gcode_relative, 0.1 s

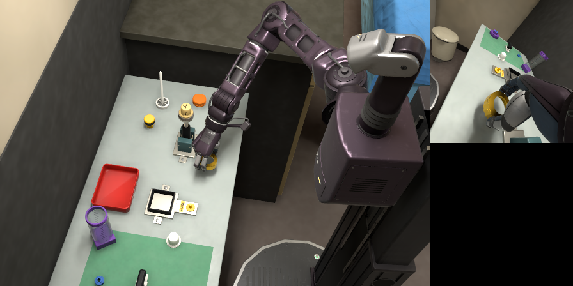R 378 -199 55, -1 0 -100, 54 84 -1, 46, tips 13 9 105, 20 67 105, 4 67 105, -8 36 47, -18 35 43. Base. Camera 370 616 1294, -1 -58 -81, -100 -5 4

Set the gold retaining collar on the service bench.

G91 G1 X0.0 Y0.3 Z-10.7 A0.0 B0.0 C0.0 S31.1
